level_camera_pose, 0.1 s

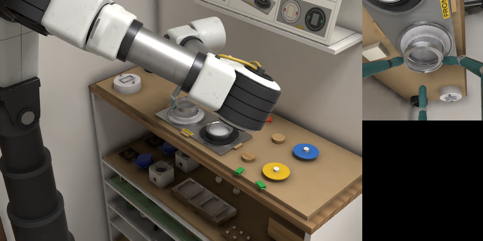R 0 747 1272, -18 85 49, -97 -25 8, 71, tips 0 -45 199, 40 24 200, -29 17 198. Base. Camera 1688, -1 55 84, 100 2 0
R500687568482585549403475508071t500500500i500500500m500500500 B500500500

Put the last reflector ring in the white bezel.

R498688568481585549403475507056t500508499i492489499
